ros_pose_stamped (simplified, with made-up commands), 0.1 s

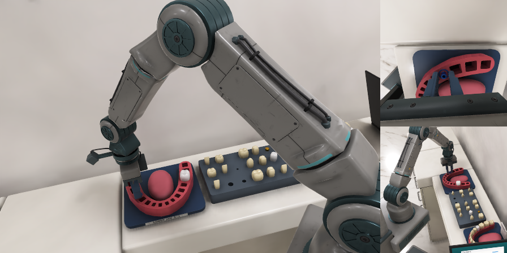R 603 18 64, 1 0 -100, 78 -62 1, 21. Base. Camera 78 379 627, 54 -66 -52, -81 -58 -11
pose: {position: {x: 0.6027, y: 0.0182, z: 0.0642}, orientation: {x: 0.900, y: 0.435, z: 0.004, w: 0.003}}
gripper: {position: 0.0215}
base: {forward: 0.0000, left: 0.0000, turn_left: 0.000}

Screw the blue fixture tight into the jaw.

pose: {position: {x: 0.6021, y: 0.0182, z: 0.0640}, orientation: {x: 0.774, y: 0.633, z: 0.002, w: 0.003}}
